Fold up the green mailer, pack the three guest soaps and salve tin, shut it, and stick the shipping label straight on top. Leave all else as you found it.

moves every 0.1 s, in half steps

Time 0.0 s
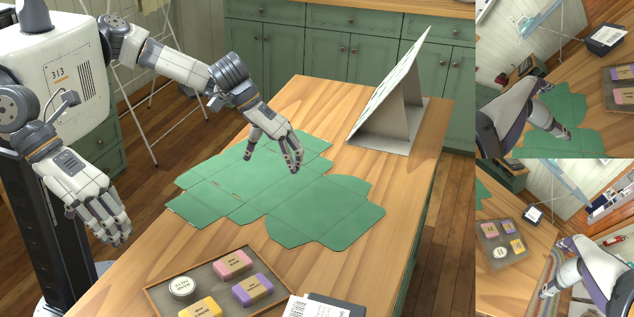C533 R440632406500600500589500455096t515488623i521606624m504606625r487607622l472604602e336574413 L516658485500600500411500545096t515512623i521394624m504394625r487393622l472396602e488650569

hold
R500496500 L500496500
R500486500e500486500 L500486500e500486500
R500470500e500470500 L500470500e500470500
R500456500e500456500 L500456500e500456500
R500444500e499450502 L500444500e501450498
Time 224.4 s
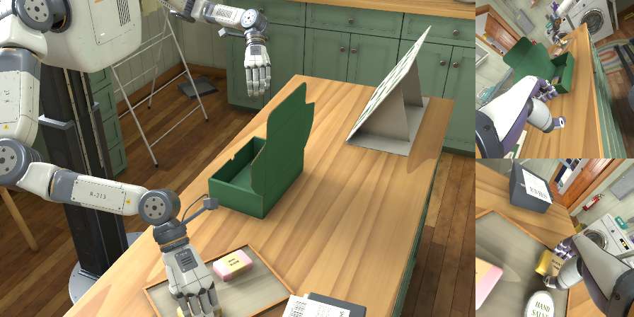C533 R478697417505600493552492415047t516515625i521577626m504577625r488578622l473588610e383640461 L508669603500598478500522598048t515485624i521422625m504422625r488421621l473419609e452628692

R502408530498496499500
R502418565498492499500
R505446606500486500500
R505468634500484500500e484510509 L500500500
R506486649500482500500e491520518
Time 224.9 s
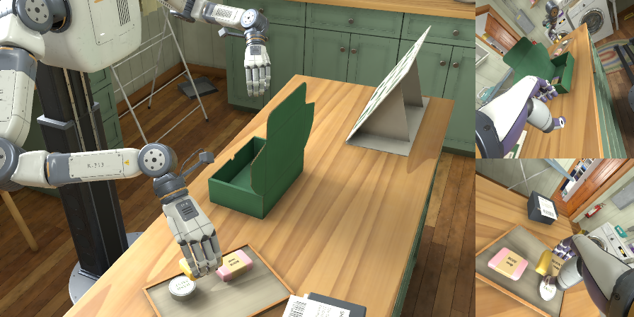C533 R479682438506600492559490420047t516515625i521577626m504577625r488578622l473588610e378638460 L508669603500598478500522598048t515485624i521422625m504422625r488421621l473419609e452628692

R506488649498482499500e498526523
R508490651500480500500e509532529
R508488651501480498500e516532533
R508488649501482498500e523534538
R508488649498482499500e531536543
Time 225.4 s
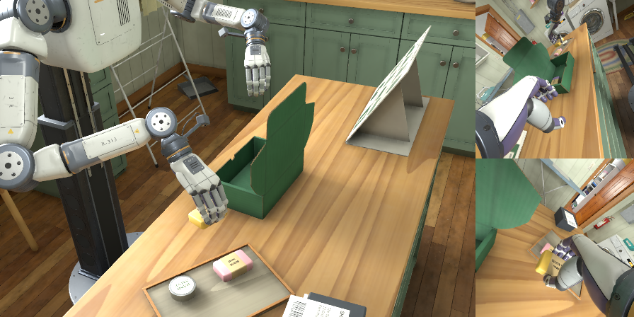C533 R481679474509599493570488430047t516515625i521577626m504577625r488578622l473588610e380645467 L508669602500598478500522598048t515485624i521422625m504422625r488421621l473419609e452628692

R516488650498480499500e546540550
R532488643498480499500e559538555
R558494629500480500500e580532561
R585498618501480498500e599522563
R603502603501480498500e605512563
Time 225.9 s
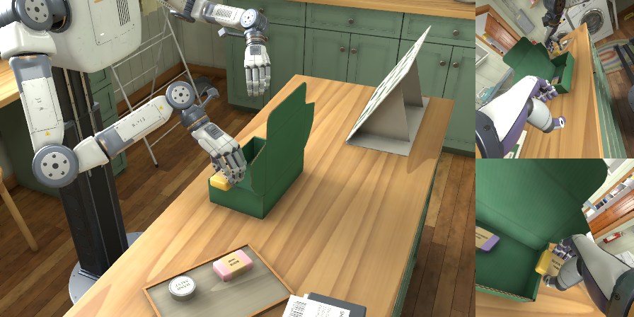C533 R491678503511599493580487441047t516515625i521577626m504577625r488578622l473588610e396654481 L508669603500598478500522598048t515485624i521422625m504422625r488421621l473419609e452628692

R609508594499482497500e601504562
R585536566498486499500
R550566539
R517586512500496500500
R503588503
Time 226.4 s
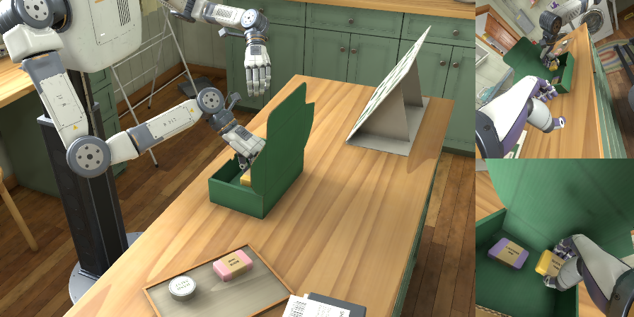C533 R509690518512599493585486450047t516515625i521577626m504577625r488578622l473588610e410655492 L508669603500598478500522598048t515485624i521422625m504422625r488421621l473419609e453628693

R497572497
R498550499
R498532499e494502500
R498528499e496500499
R499518497
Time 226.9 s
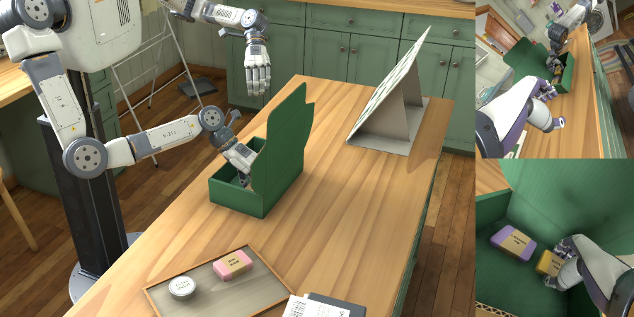C533 R508701518512599493585486450047t516515625i521577626m504577625r488578622l473588610e408657493 L508669603500598478500522598048t515485624i521422625m504422625r488421621l473419609e452628692

hold
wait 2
Rt500509499i500495499m500497499r500499500
Rt500499500i500499500m500499500r500499500l500501500
Rt500498500i500502500m500502500r500502500l500502499
Rt500496500i500504500m500504500r500505500l500504499
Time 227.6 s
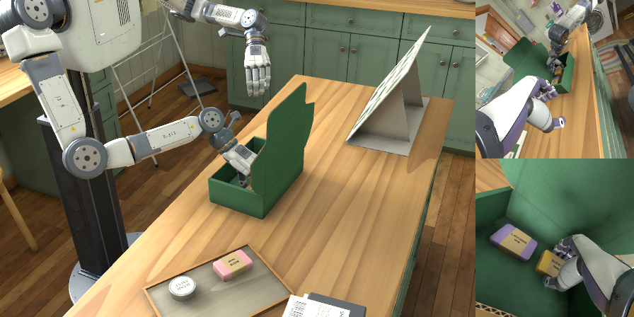C533 R508701518512599493585486450051t516512625i521578626m504579625r487579622l473589609e407657494 L508669602500598478500522598048t515485624i521422625m504422625r488421621l473419609e452628692

Rt500491500i500512500m500511500r500511500l500509496
Rt500479499i500523499m500521499r500518500l500512495
Rt499481499i500518499m500518499r500515500l499511495
Rt499484498m500513499r500511500
Rt499495499i500501500m500507500l500501500
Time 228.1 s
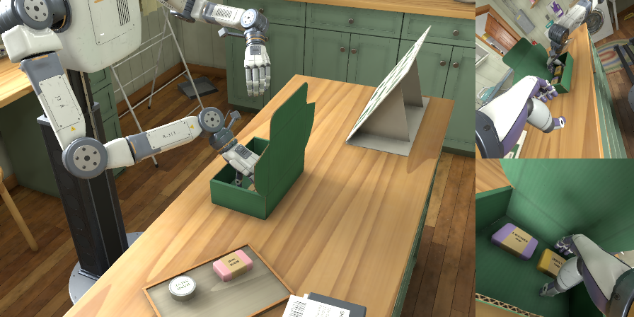C533 R508701518512599493585486450094t515491623i521600625m504599625r487600622l472603603e407657494 L508669603500597478500522597048t515485624i521422625m504422625r488421621l473419609e452628692

Rt500501500m500505500l500497502
Rt500503501
Rt500503501
R500492500
R499478502t500502501m501501500
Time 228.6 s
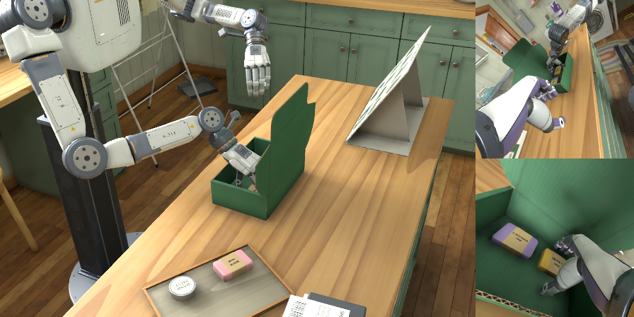C533 R508701518512599493585486450093t515493624i521600625m504602625r487601622l472599605e407657494 L508669603500598478500522598048t515485624i521422625m504422625r488421621l473419609e452628692

R495458502
R490442505m500499500
R485424507m500498500
R483406507e510490483
R465412485500494500500m500498500
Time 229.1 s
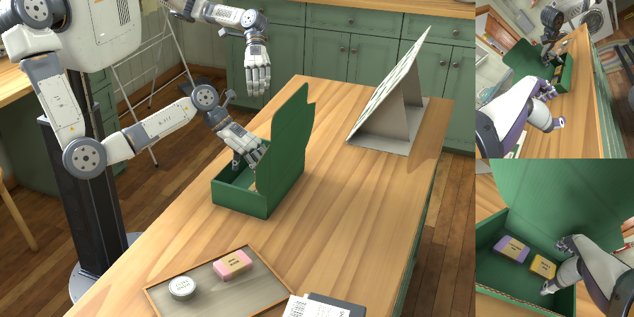C533 R505683519513599493585486450091t515494625i521600625m504601625r487601622l472599605e408656492 L508669603500597478500522597048t515485624i521422625m504422625r488421621l473419609e452628692

R435438451501484503500
R407472420501476504500t500499499
R397490402501470504500e379454387
R409498391501466504500e379428380
R431500378500460506500
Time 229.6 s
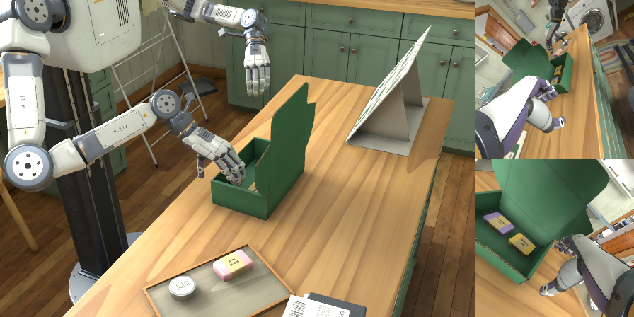C533 R486678501511599495594488468091t515493624i521600625m504600625r487601622l472599605e387647469 L508669602500597478500522597048t515485624i521422625m504422625r488421621l473419609e452628692

R459500366499454508500
R479500357499450508500
R497500361502448507500
R510502376502446507500
R522504397502444507500
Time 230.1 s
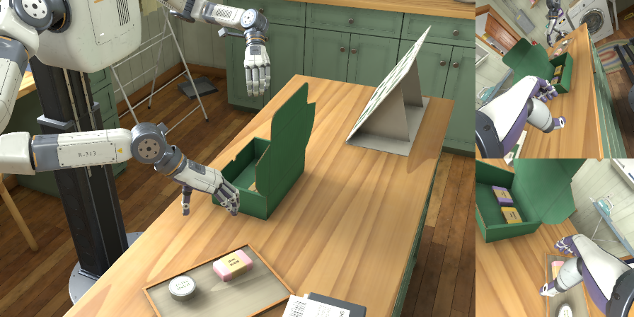C533 R481678468505600499599495513092t515493624i521600625m504600625r487601622l472599605e374622449 L508669602500598478500522598048t515485624i521422625m504422625r488421621l473419609e452628692

R533506418502440507500
R543512433502438507500
R552532438500444506500
R550546444501456504500
R532536465499476502500
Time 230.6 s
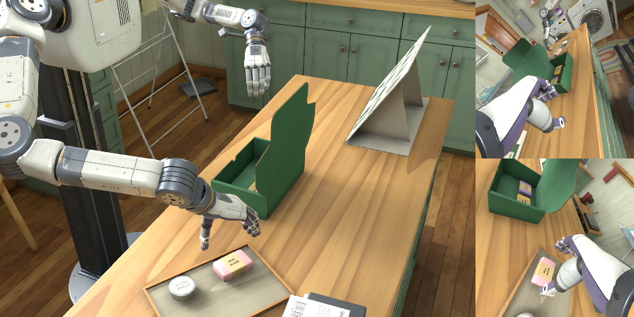C533 R491685452500600501584500554092t515493624i521600625m504600625r487601622l472599605e392622449 L508669602500598478500522598048t515485624i521422625m504422625r488421621l473419609e452628692

hold
R499502497498498499500
R497500501
hold
hold
